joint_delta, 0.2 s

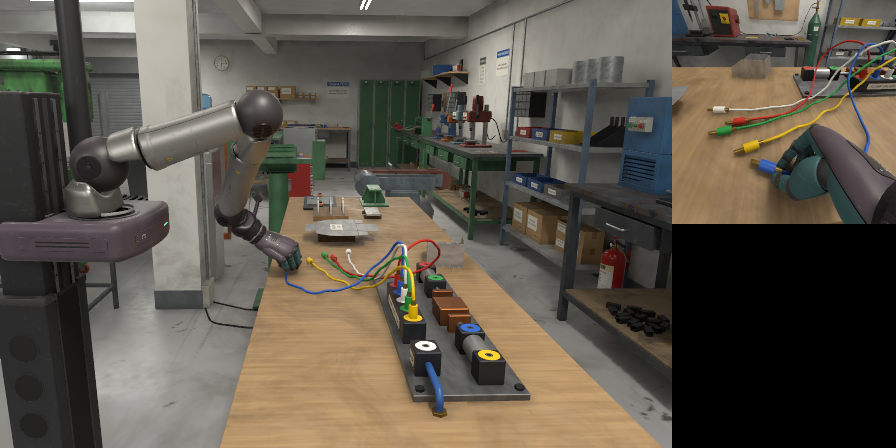R joints -3 72 47 121 32 -69 1, 419 313 14, 18 52 -83, 95 -32 0, 0, tips 16 36 125, 16 58 126, 7 43 74, -10 41 66, -21 39 60. Torso joints 769. Base. Camera 604 -1061 450, -4 97 -22, 100 5 1

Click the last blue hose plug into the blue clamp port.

R499502498498500500500500t499503500i500498500l499500499 B500500500
